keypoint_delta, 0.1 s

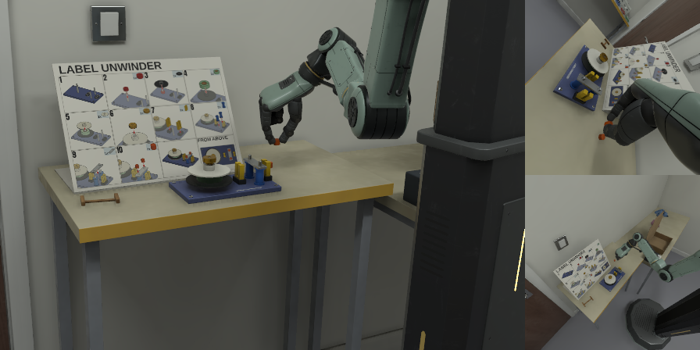R 50 426 1622, -5 95 30, -98 1 -18, 1, tips 20 41 148, 22 68 150, 8 54 76, -13 51 67. Base. Camera 1372, 1 31 95, 100 -4 0

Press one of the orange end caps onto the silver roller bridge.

R467498464488500497498500496t502510497i501488496m500500499r500500500 B500500500
